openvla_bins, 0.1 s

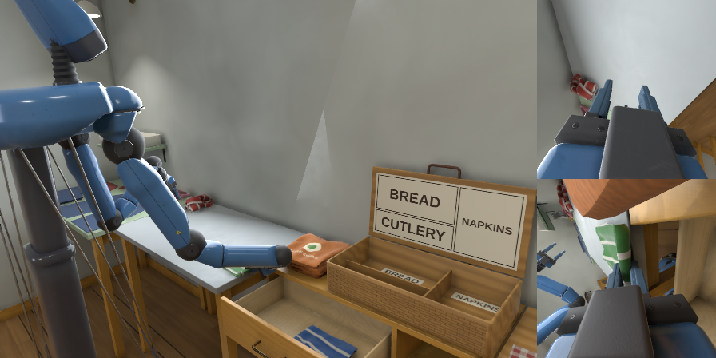R -63 340 1502, -49 33 81, 41 90 -12, 18. L -467 102 1866, 24 76 61, -65 59 -48, 49. Base. Camera 1547, -7 -96 -27

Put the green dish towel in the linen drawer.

129 129 128 128 128 128 39 128 128 128 128 128 128 133 128 128 128
